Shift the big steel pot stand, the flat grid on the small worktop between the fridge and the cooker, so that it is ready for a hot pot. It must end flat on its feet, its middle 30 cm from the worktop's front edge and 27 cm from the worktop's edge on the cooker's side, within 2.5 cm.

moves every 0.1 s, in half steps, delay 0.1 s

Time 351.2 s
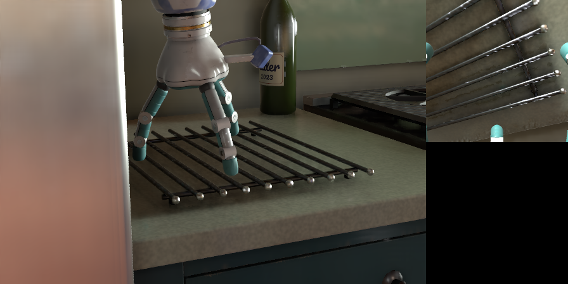C513 R499554476508599512446514417142t500418647i571541647m429541647e545474427

hold
hold
R499502490
R498508484
R496518480500498500500
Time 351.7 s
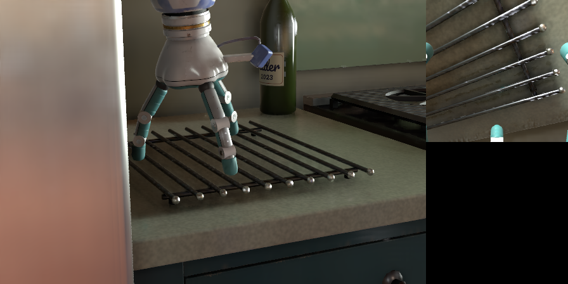C513 R499554476508599512446514417142t500418647i571541647m429541647e545475427

R495524481
R496528487
R497528490
R498524494
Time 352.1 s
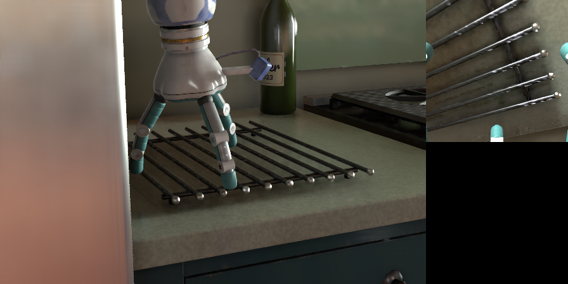C513 R498558473508599512447514417142t500418647i571541647m429541647e545477426

R501518496
R502510499
R504504505
R509498518
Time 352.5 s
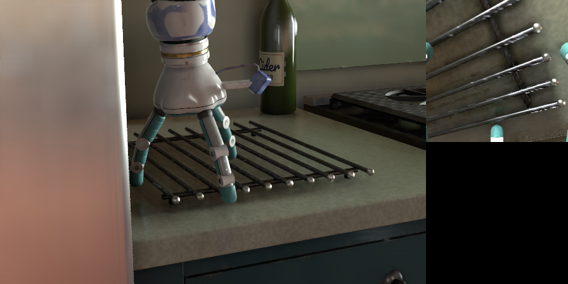C513 R498562473508599512447514417142t500418647i571541647m429541647e544479425

R515498531e495488510
R523498545e496486516
R528498554e495484520
R535498563e493482527
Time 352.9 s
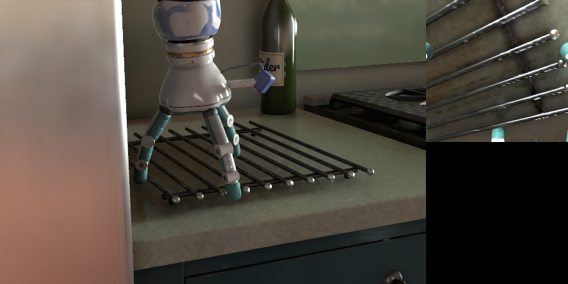C513 R500562478507599511447514416142t500418647i571541646m427545645e544477426

R535496565m504493503e488478530
R532496560i497497502m505492504e489478528
R529498550i495496502m505491504e491482526
R521498536i495495503m506489504e495488518
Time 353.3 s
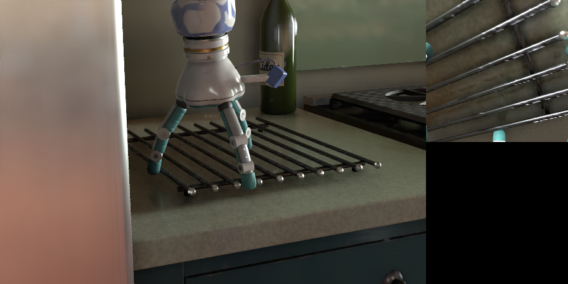C513 R505562488508599511447513416142t500418647i574544645m426547644e542474431

R515498523i494495503m507488505e493490510
R509498510i494496503m508488505
Ri492497503
Ri492497503m508489504
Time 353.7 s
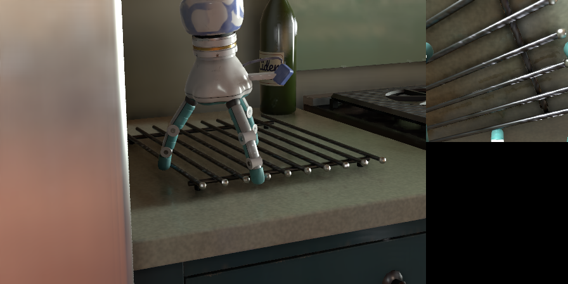C513 R507562493507599511447514416142t500418647i574541645m426543645e541473434

Ri492498503m509490504
Ri492498503
Rm509492504
R504498499i493499503m509494504
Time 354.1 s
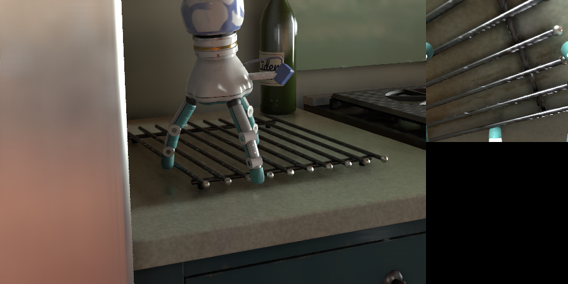C513 R508562493507599512447514416142t500418647i572540646m427539646e541473434

Ri493499503m509495504
Rm509496503
Ri493499502m508497503
Rm508498503
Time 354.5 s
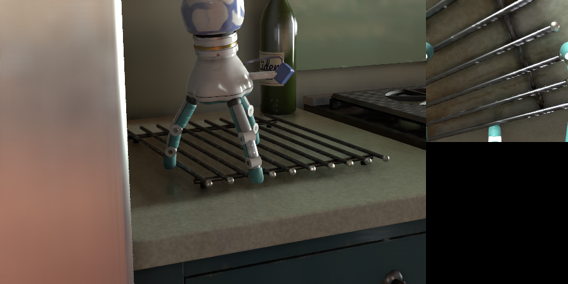C513 R508562493508599512447514416142t500418647i571541647m429537647e541472434

Rm507498502
Rm506499502
Ri496499501
Rm504499501
R501498498i497499501m503499501
R500498494i498500501
R497494488m501500500
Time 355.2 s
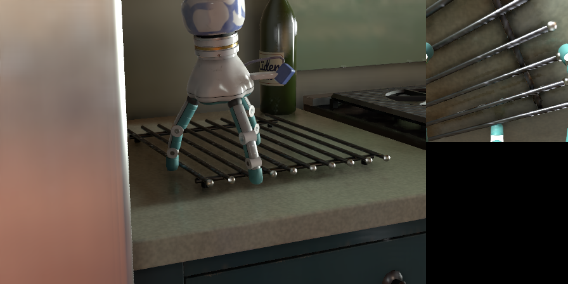C513 R508562493508599512447514417142t500418647i568540647m433539648e541472434

R494484485i499500500
R493468483i502500499m498501499
R494450485i504501499m496502499
R492436488m496502499
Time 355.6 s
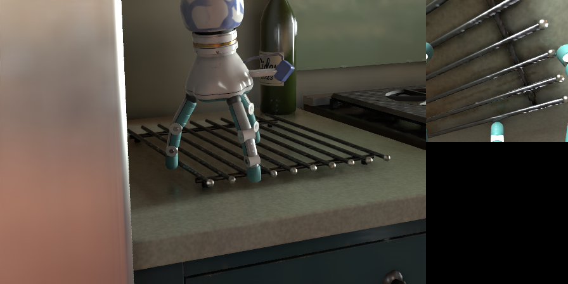C513 R508560491508599512447514417142t500418647i567540648m433539648e543473433

R494430487m497501499e517472501
R497430488e513468502
R495438489
R497452490
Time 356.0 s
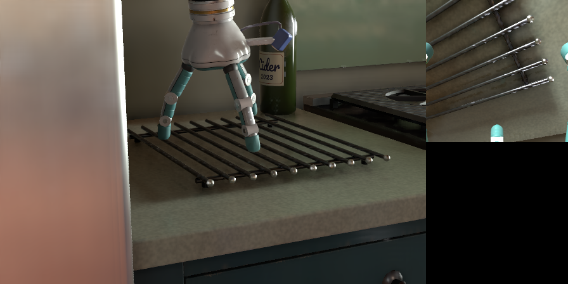C513 R507550490507599512447514417142t500418647i571541647m429541647e547469433

R496468493
hold
hold
hold
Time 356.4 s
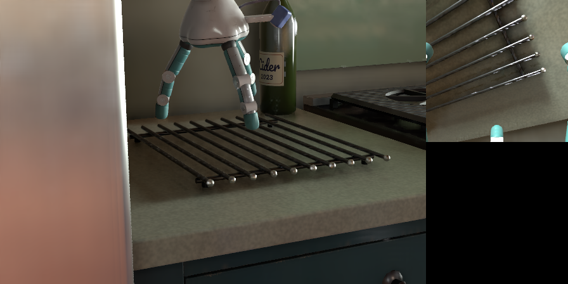C513 R506542489508599512447514417142t500418647i571541647m429541647e548466434

hold
hold
hold
hold
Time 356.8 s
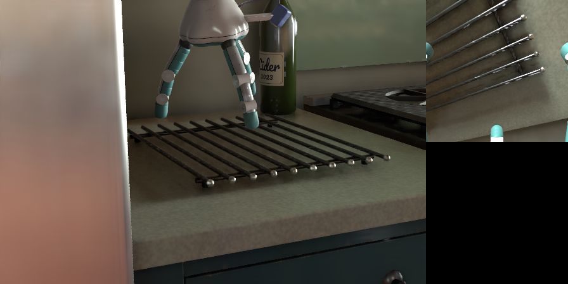C513 R506542489508599512447514417142t500418647i571541647m429541647e548466434

hold
hold
hold
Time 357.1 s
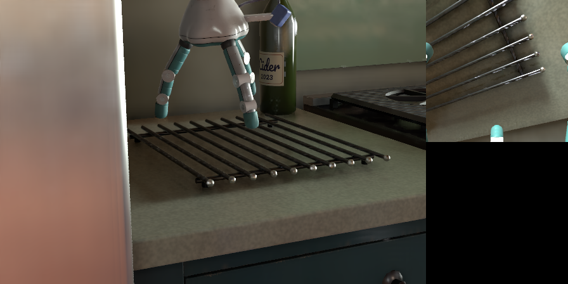C513 R506542489508599512447514417142t500418647i571541647m429541647e548466434

hold
hold
hold
hold
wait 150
done
